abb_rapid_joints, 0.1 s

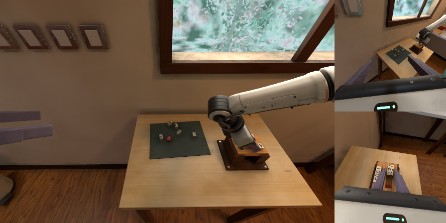R joints 104 32 -129 107 -100 100 165, 414 -344 906, -3 -70 -71, -100 4 0, 31. L joints -10 51 48 131 -75 86 -4, 376 293 1108, 56 -65 -51, -61 -74 28, 128. Torso joints 376. Base. Camera 152 -4 1348, 72 -3 -70, -4 -100 0
T_ROB_R: MoveAbsJ [103.7,32.3,-128.6,107.0,-99.6,100.1,164.9], vmax, fine, tool0;
T_ROB_R: g_MoveTo 31.0;
T_ROB_L: MoveAbsJ [-9.7,50.7,48.3,131.4,-74.5,85.6,-3.8], vmax, fine, tool0;
T_ROB_L: g_MoveTo 128.0;
Set_torso [375.7];
Set_base [0.0,0.0,0.0];

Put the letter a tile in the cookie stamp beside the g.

T_ROB_R: MoveAbsJ [104.3,32.5,-128.4,107.6,-99.4,100.4,164.7], vmax, fine, tool0;
